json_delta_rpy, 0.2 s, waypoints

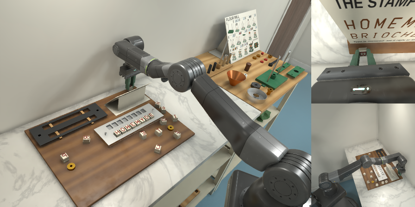R 728 -409 860, 0 1 -100, 39 92 1, 21. Base. Camera 353 530 1588, 18 -76 -63, -93 -34 14

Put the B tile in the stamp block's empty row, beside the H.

{"arm": {"position": {"x": -6.2, "y": 37.8, "z": 64.8}, "rotation": {"roll": -0.1, "pitch": 0.3, "yaw": -12.2}, "grip": 0.00}, "base": {"forward": -0.1, "left": -0.7, "turn_left": 0.0}}
